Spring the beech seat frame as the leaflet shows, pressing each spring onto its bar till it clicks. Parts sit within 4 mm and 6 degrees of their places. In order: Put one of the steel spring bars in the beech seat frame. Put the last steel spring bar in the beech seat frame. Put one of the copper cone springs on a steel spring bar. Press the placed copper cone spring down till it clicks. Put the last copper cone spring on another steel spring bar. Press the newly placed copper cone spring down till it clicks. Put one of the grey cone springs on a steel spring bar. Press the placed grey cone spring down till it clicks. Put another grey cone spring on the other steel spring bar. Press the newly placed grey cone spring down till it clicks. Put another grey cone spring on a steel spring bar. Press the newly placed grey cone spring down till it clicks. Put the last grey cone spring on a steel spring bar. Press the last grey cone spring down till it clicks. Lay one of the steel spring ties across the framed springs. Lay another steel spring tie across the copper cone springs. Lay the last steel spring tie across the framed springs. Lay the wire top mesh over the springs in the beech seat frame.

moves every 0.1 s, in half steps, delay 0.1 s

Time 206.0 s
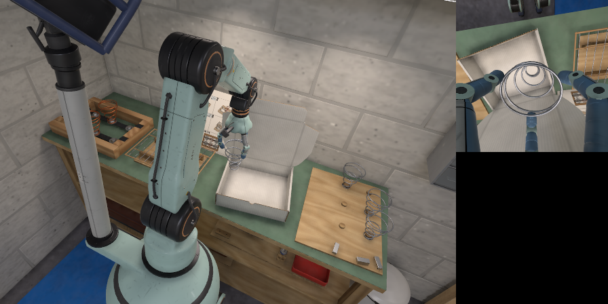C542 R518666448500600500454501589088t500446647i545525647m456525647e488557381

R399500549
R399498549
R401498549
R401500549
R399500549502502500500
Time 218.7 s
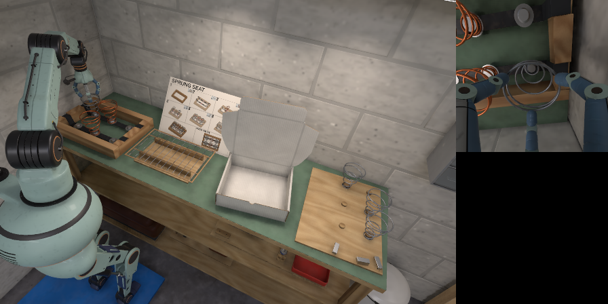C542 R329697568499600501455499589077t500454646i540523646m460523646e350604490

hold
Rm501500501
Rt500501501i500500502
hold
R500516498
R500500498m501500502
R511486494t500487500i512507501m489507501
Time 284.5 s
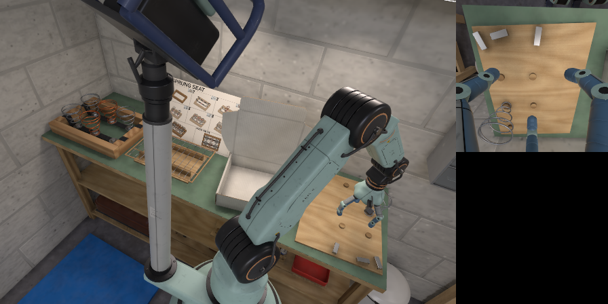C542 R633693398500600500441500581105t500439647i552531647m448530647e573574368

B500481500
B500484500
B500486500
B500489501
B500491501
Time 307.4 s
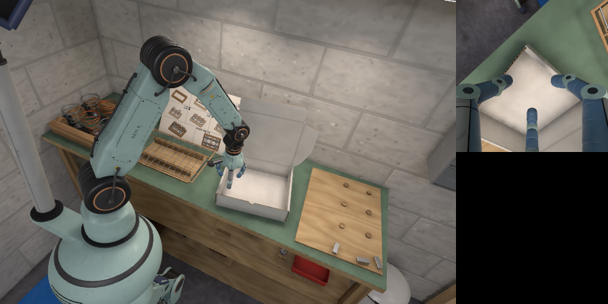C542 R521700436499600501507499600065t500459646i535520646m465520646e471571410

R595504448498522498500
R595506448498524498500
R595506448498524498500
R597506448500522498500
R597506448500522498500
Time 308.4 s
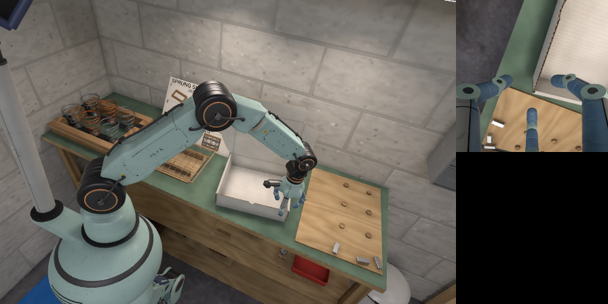C542 R573702408499600500549500587065t500459646i535520646m465520646e501593397

R531502485500508500500
R511502494
R502500498498500498500
hold
hold
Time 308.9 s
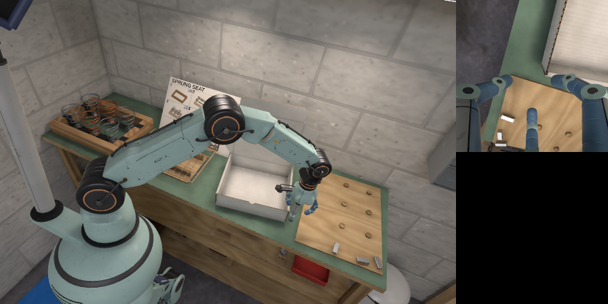C542 R581703404499600500554500584065t500459646i535520646m465520646e506599395

hold
B500497500
B500492500
B500488499
B501484499
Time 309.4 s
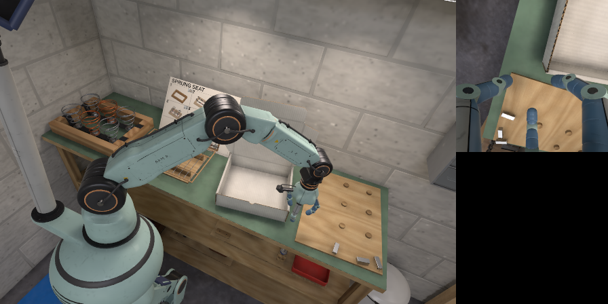C542 R583703403500600500554500584065t500459646i535520646m465520646e507599394

B501481499
B500478499
B500475499
B501472499
B501469499
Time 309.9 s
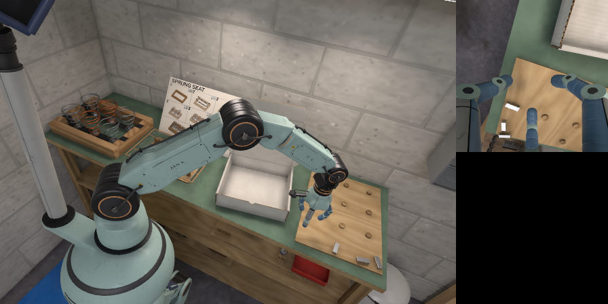C542 R594703398500600500554500584065t500459646i535520646m465520646e517599390

B501467499
B501465499
B501464499
B501463498
B501462498
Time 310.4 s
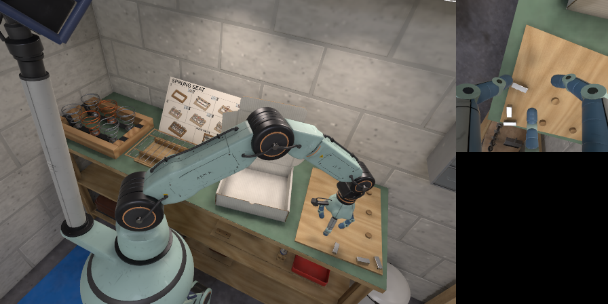C542 R611703390500600500555500584065t500459646i535520646m465520646e534599382

B501462498
B501462499
B501463499
B501463499
B500465498
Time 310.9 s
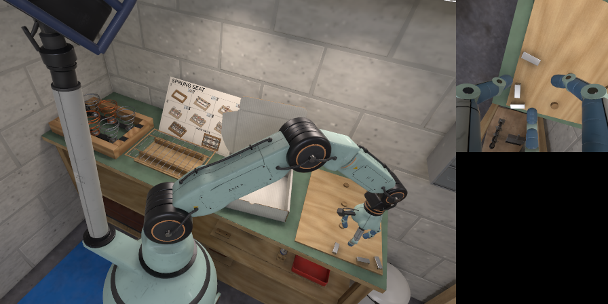C542 R632703380500600500555500583065t500459646i535520646m465520646e557599372

B500467498
B501469499
B501471499
B501474499
B501477499
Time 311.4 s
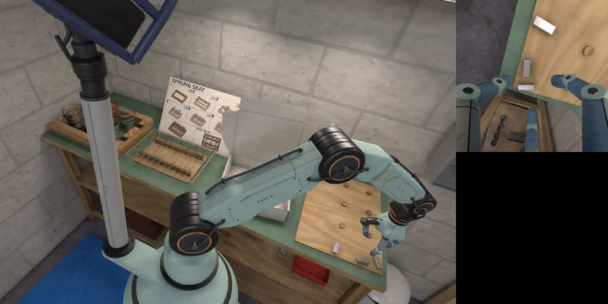C542 R647703373499600500556500583065t500459646i535520646m465520646e570599366

B500481499
B500484499
B500488500
B500492500
B500496500
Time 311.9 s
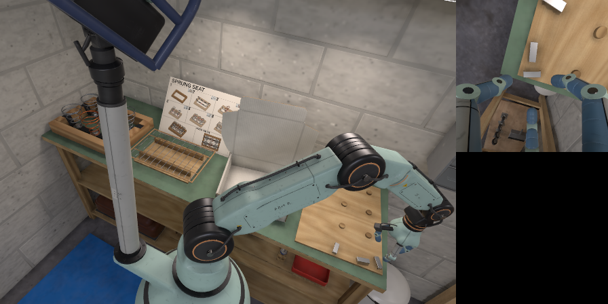C542 R655703369499600500556500583065t500459646i535520646m465520646e579599362

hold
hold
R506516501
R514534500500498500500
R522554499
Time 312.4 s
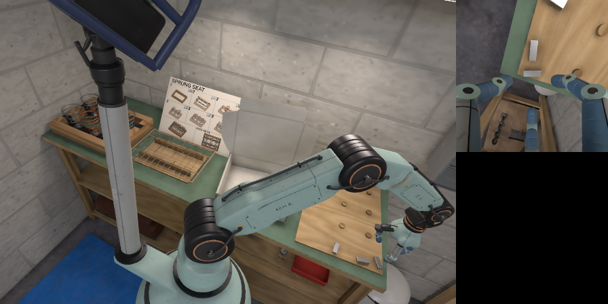C542 R657707369499600500556501583065t500459646i535520646m465520646e581602362

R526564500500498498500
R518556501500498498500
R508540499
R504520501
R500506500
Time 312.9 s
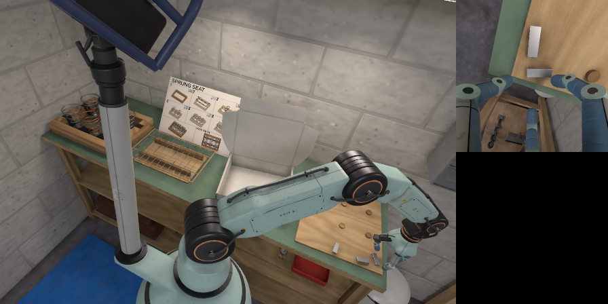C542 R661719369500600500555500584065t500459646i535520646m465520646e586612362

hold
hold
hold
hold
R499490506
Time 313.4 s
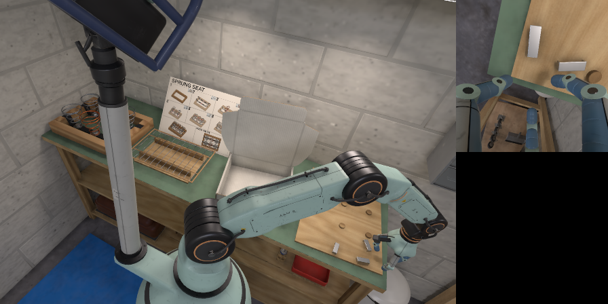C542 R661719369500600500555500584065t500459646i535520646m465520646e586612362

R498484516500498500500
R494488538
R489496555500496500500
R488500563500496500500
R489502559500496500500
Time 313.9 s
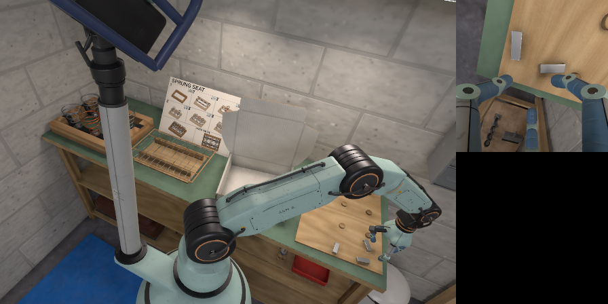C542 R658716380500600500552500585065t500459646i535520646m465520646e584610367

R494508540
R497514520
hold
hold
R500500500
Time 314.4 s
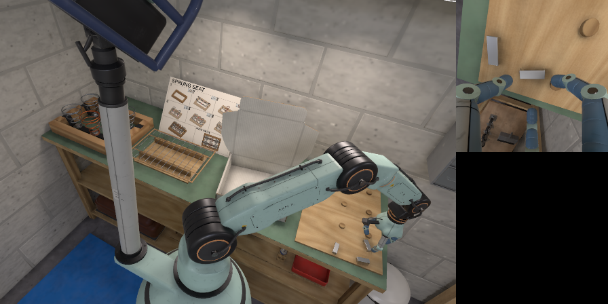C542 R657718386500600500551500586065t500459646i535520646m465520646e584612370

hold
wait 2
R498516500
R498532500
R500538500
R500534500
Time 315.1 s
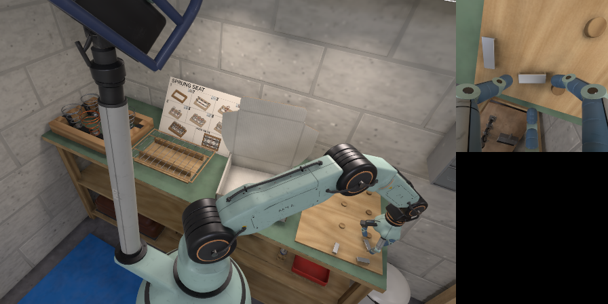C542 R657723386500600500551500586065t500459646i535520646m465520646e585614370

R500520500
R500506500502500500500
hold
hold
Rt500505500i495497500m504497500
Rt500511500i490494500m510494500
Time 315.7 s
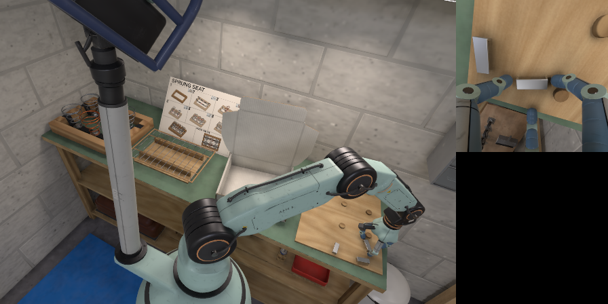C542 R657726386500600501551499586065t500459646i535520646m465520646e586617370

Rt500503500i499500500m501499500
Rt500504499i495497499m506497499
Rt500506498i491495497m509495497
Rt500510498i488493497m512493497
hold
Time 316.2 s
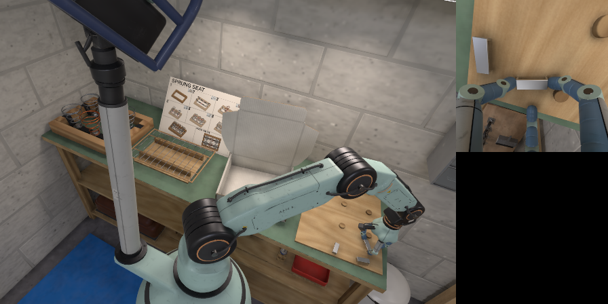C542 R657727386500600501551499586047t500467646i527517645m474515645e586617370

Rt500508498i492492498m506497499
Rt500509498i493490498
Rm502499500
R500498500i494489497
R495486503
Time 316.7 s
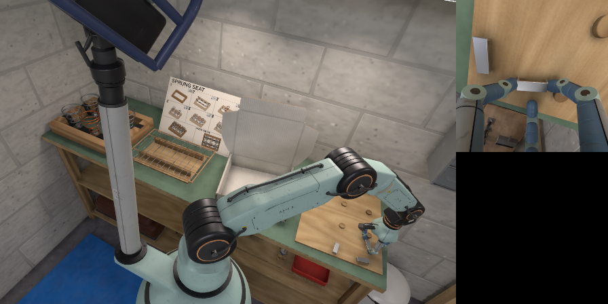C542 R657726386500600501551500586039t500469646i524518646m482510643e586617370

R485472508
R458466520498502500500
R434468534500504500500
R416470544500506502500
R410470545500506502500i494488497
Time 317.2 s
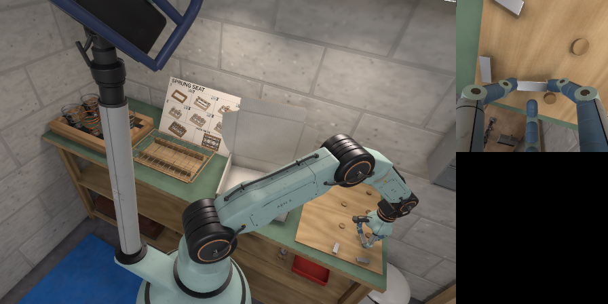C542 R649720390500600501553499585039t500469646i525518646m483510643e580606373

R408468546500504502500
R408468546500506502500
R410468545500506502500
R408468546500506502500
R408468546500506500500
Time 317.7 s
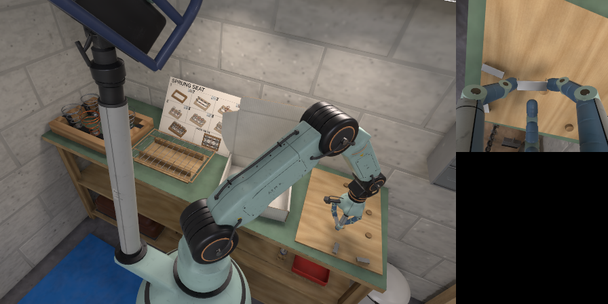C542 R624712402500600500557500582039t500469646i526517647m483510643e565589380

R408468546500506500500
R410468547500504502500
R410468547500504502500
R410470545500506502500
R408470546502506502500
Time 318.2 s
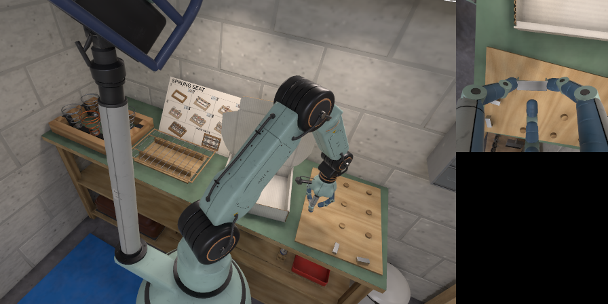C542 R598703415501600500561500579039t500469646i526517647m483510643e548576384

R408468546502506502500
R408470546500506502500i494488496
R410474547500506502500
R410478547500506502500
R405478548500506502500
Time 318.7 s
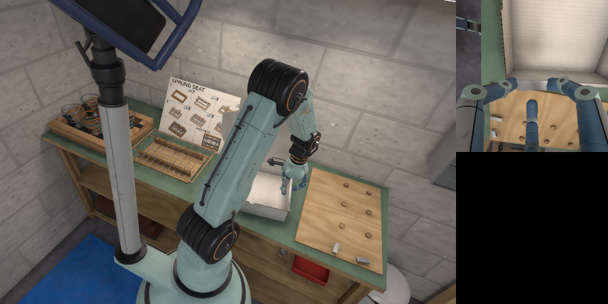C542 R570694428500600500567500575040t500468646i527516647m483510643e530567384

R405482548502506502500
R405484548502506502500
R405488548
R405490550500504500500
R405492550500506500500
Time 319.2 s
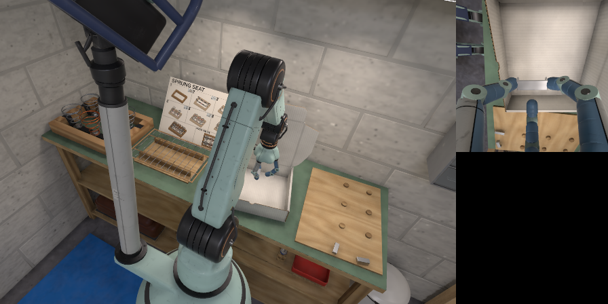C542 R547690439500600500570500572040t500468646i528516647m483510643e521565385

R403494550502506502500
R405498550502506502500
R405500550502506502500
R403500548502506502500
R405500548500506502500
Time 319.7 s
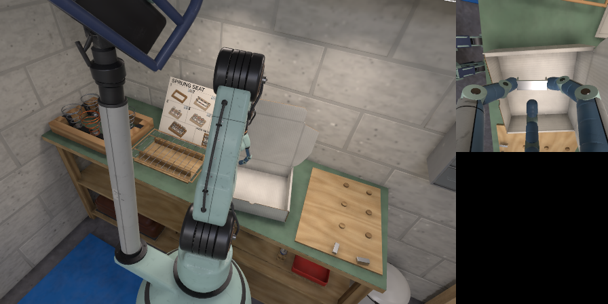C542 R518689454500600500574500567040t500468646i528516647m483510643e510567392

R405500550500506502500
R405500550502506500500
R403500550502506500500
R403500548502506502500
R403500548502504502500
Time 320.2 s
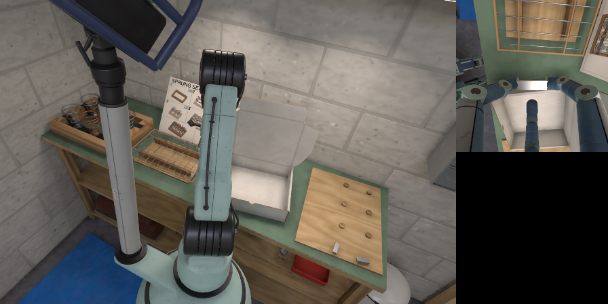C542 R491689466500600500578500563040t500468646i528516647m483510643e500572401

R405500548500504502500
R407500548500506502500t500508498i491489496
R410500547502506500500
R417500542502506500500
R438500531
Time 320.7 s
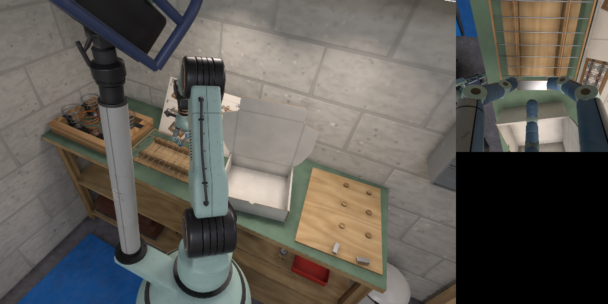C542 R468689478500600500581500559040t500468647i527516647m483510643e490579408

R460500520
R480500509
hold
hold
hold
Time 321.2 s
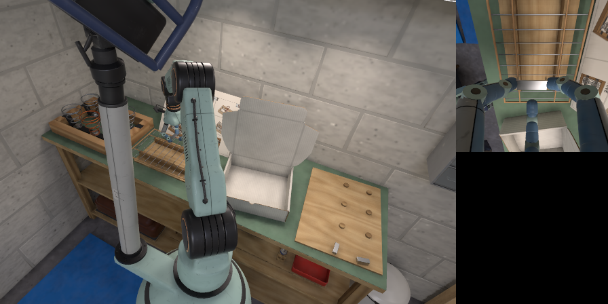C542 R458689483500600500582500558040t500468647i527516647m483510643e485584412

hold
B500502500
B500505500
B500508500
B500510500
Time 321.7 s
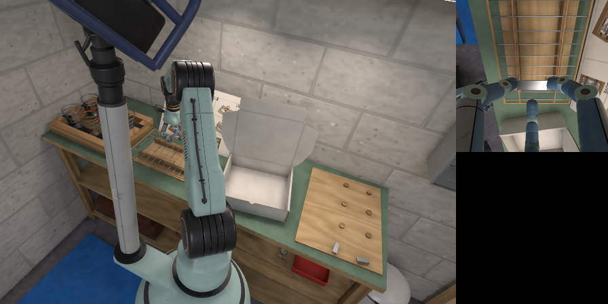C542 R457688483500600500582500558040t500468647i527516647m483510643e485584412

B500513500
B500515501
B500518501
B500520500
B500522500
